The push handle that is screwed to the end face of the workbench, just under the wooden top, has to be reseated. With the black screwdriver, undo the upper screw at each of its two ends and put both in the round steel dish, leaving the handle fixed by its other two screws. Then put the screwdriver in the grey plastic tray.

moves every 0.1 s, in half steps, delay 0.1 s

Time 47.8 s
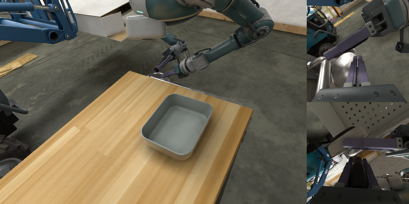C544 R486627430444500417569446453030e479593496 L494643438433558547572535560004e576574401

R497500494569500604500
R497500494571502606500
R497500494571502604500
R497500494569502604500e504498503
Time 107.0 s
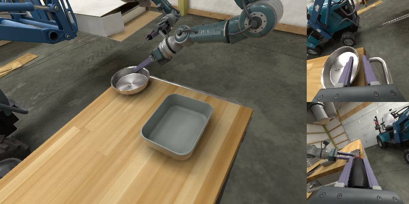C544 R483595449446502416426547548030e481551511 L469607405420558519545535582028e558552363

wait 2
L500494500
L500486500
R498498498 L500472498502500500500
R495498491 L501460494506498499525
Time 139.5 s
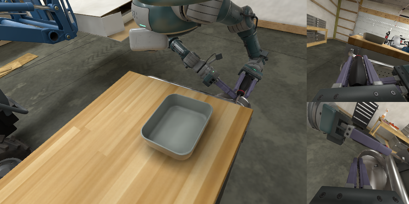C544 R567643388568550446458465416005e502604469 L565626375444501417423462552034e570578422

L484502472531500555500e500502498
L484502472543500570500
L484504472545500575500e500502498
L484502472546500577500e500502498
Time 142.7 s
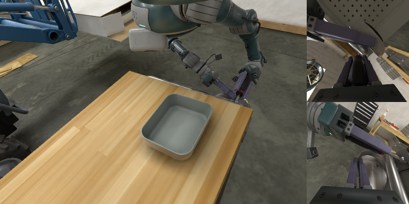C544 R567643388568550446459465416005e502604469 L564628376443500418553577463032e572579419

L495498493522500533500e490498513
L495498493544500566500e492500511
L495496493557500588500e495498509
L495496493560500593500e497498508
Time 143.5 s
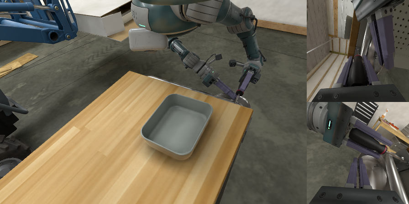C544 R567643388568550446459465416005e502603469 L564627376444500417469593521032e570578422

L497498492560500593500e500498502
L499502492547500575500e505502491
L499502492525502542500
L497502494508502515500
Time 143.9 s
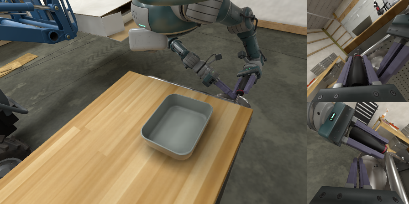C544 R567643388568550446459465416005e502603469 L564627375444500417429552548032e570578422

hold
hold
L500500502492500487500
L503502506482500471500
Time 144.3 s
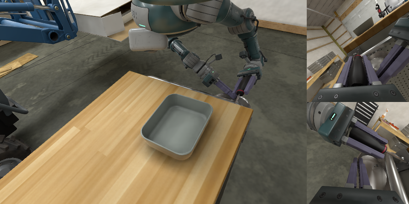C544 R567643387568550446459465416005e502603469 L564627375444499417428550549032e571579420

L503502508462500440500
L501502506445500416500
L499502504435498400500
L498502502433498398500
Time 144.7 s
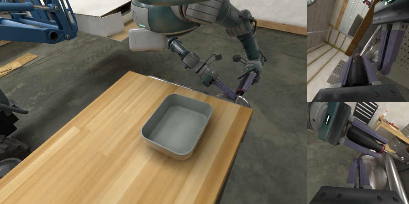C544 R567643387568550446459465416005e502603469 L564627377443500418458586528032e570580421

L498502502433500396500
L500502500431500396500
L502504500431500396500e499506496
L500504500433498398500
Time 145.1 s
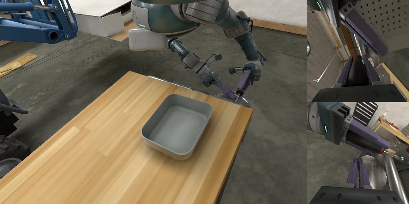C544 R567643387568550446459465416005e502603469 L564628377444499417524595483032e567582422

L500504500433498396500e502500498
L502502498433498396500
L502502498433500396500
L502502498431500396500
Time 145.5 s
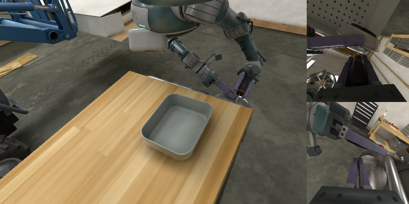C544 R567643387568550446459465416005e502603469 L564628377444500417575542449032e567582421

L502502498433500398500e501506494
L504502497431498398500
L504500499433498396500e506498499
L502500498431498396500
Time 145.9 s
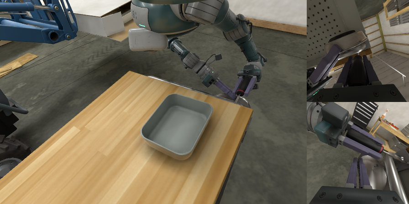C544 R567643387568550446459465416005e502603469 L565629376444499417576461448032e567584420

L502498498433500396500
L504498497433500398500e500500500
L502496498433500396500
L502496498431498398500e504496501
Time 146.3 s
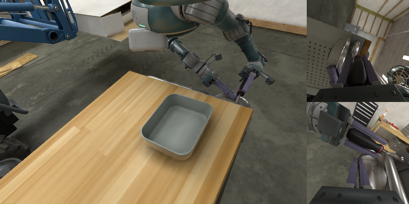C544 R567643387568550446459465416005e502604469 L565628376443500418528406481032e567584420

L502496500431498398500
L502496500431500398500e502496498
L500496500431500396500
L500496500433498396500e503492504
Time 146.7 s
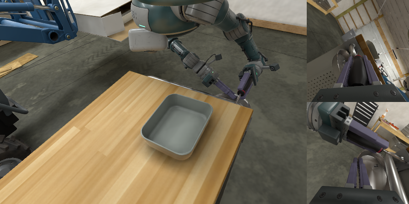C544 R567643387568550446459465416005e502604469 L566627376444499417461412527032e567583421

L498498500431498396500
L498498502431498396500e506492503
L498498502433500398500
L498498502438500403500e505492505
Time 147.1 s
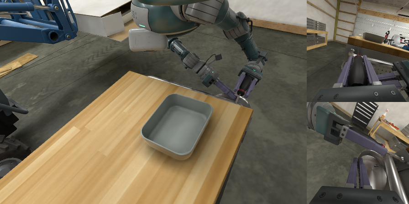C544 R567643387568550446459465416005e502604469 L565627376444499417420476555032e567582421

L500498500458500436500
L500498500482500471500
hold
hold
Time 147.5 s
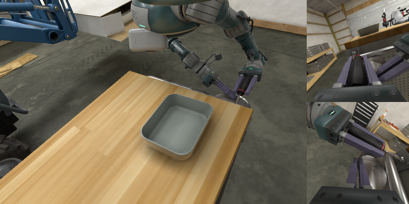C544 R567643387568550446459465416005e502604469 L565627376444500417419520555032e567581422

L500500500500500500500
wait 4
L497500496
L493498489e506490503
L492500487513500520500e508488503
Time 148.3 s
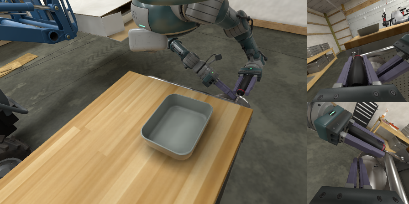C544 R567643387568550446459465416005e502604469 L565627376444500417419520555032e567581422

L497500492537500555500e510492497
L499502492559502589500
L499502492567502602500
L497504492569502604500
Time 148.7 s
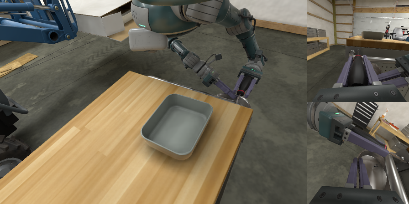C544 R567643388568550446459465416005e502603469 L565627375444500417420473554032e569580422

L497504494569500604500
L497504494569500604500
L497504494569502606500
L497504494569502604500
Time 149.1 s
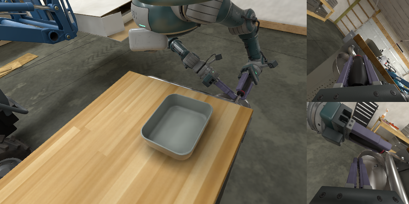C544 R567643387568550446459465416005e502603469 L565627375444500417463410525032e571579419

L495504493569502604500
L495504495569502604500
L495504495569502604500
L493504495569502604500e505500495
